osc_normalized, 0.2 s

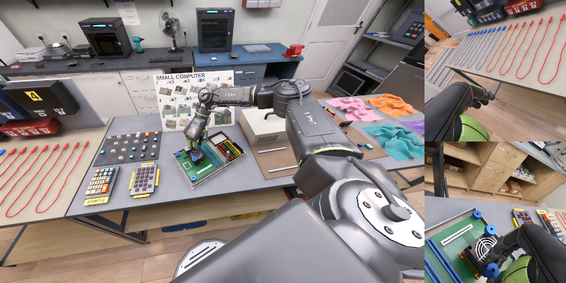R 486 -176 80, -1 -1 -100, -45 89 0, 11, tips 9 32 124, 24 56 125, 7 59 126, -10 41 61, -21 41 55. L 348 469 219, 0 0 -100, -82 -57 1, 96, tips 15 12 123, 21 -106 124, 4 -106 125, -13 -107 122, -28 -104 102. Base. Head -28 48. Camera 92 -36 574, 59 -32 -74, -47 -88 0

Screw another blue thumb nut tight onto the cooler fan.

[0.002, -0.002, 0.004, 0.005, -0.001, -0.176, 1.00, 0.013, 0.016, -0.010, 0.000, 0.000, 0.000, 0.000, -0.016, -0.005, 0.000, 0.003, -0.009, -0.002, 0.000, -0.008, 0.000, -0.003, 0.001, 0.000, 0.000, 0.000, -1.00, 0.000, 0.000, 0.000, 0.000, 0.000, 0.000, 0.000, 0.000, 0.000, 0.000, 0.000, 0.000, 0.000, 0.000, 0.000, 0.000, 0.000, 0.000, 0.000, 0.000]
